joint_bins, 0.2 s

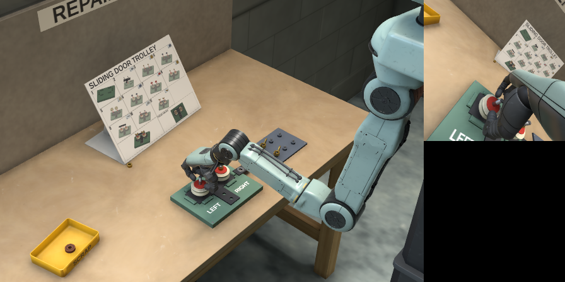R joints -10 3 105 -12 -72 10, 599 66 55, 2 -8 -100, 100 -3 2, 23, tips 22 27 128, 23 85 130, 8 53 80, -13 49 71. Torso joints 778. Base. Camera -397 1163 1390, 52 -59 -62, -75 -66 1

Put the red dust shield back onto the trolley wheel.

128 128 129 128 126 128 64 128 127 128 128 129 128 128 128 130 128 127 131 128 128 128 128
